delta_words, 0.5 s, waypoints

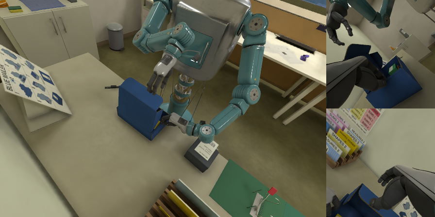R 42 423 449, -12 98 -15, -58 -19 -79, 50, tips 15 14 124, 21 79 125, 4 79 126. L 105 644 436, -54 80 27, 70 60 -38, 0, tips 14 -42 124, 21 -50 126, 4 -50 124. Base. Camera 728, 11 77 63, 99 -15 0

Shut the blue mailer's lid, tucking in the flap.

R left 1 up 3 near 29 tipaway 5 tipright 4 open 1t500500500i500500500m500500499 L right 2 down 11 away 1 tipright 1t502495499i499507498m500503500 B501500500
